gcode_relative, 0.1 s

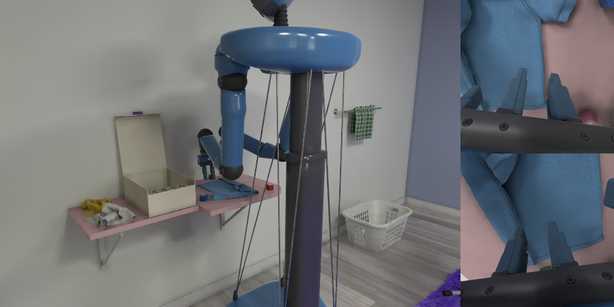R 439 5 87, 7 0 -100, 16 99 1, 30. L 422 120 84, 7 -12 -99, 28 96 -9, 30. Base. Camera -958 1027 556, 78 -59 -21, -61 -79 -1

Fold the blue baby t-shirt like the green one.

T1 G91 G1 X10.3 Y3.9 Z0.6 A0.1 B0.4 C0.9 S30.3
T2 G91 G1 X-13.9 Y7.8 Z-1.9 A1.1 B-0.2 C-1.8 S30.2
